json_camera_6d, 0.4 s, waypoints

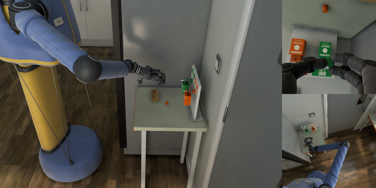R 153 -89 1674, 89 33 30, -7 -55 83, 5, tips 0 -16 158, 15 13 160, -15 10 159. Base. Camera 1073, 0 -81 -58
{"arm": {"position": [0.153, -0.089, 1.674], "rotation": [-0.440, 0.765, 0.471, -0.073, -0.553, 0.830], "gripper": 0.005, "thumb": [0.000, -0.016, 0.158], "index": [0.015, 0.013, 0.160], "middle": [-0.015, 0.010, 0.159]}, "base": [0.000, 0.000, 0.000]}

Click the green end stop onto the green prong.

{"arm": {"position": [0.203, -0.120, 1.642], "rotation": [-0.006, 0.813, 0.582, -0.079, -0.581, 0.810], "gripper": 0.000, "thumb": [0.000, -0.005, 0.152], "index": [0.015, 0.001, 0.154], "middle": [-0.015, 0.003, 0.155]}, "base": [0.000, 0.000, 0.000]}
